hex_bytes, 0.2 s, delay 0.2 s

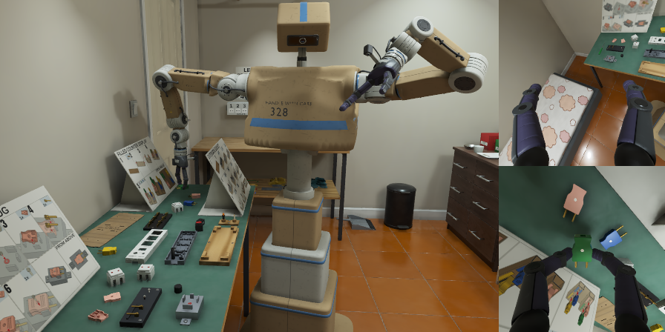R -316 509 1700, 0 100 0, 55 0 -84, 25, tips 0 -21 146, 0 21 146. L 292 64 991, -62 57 -55, -42 35 84, 126, tips 0 75 146, 0 -74 147. Base. Camera 587, 0 24 97, 100 0 0

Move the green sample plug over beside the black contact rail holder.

6B59908027EA7F962DEC5800800800800800800800800800800800800000800800800800800800800800800
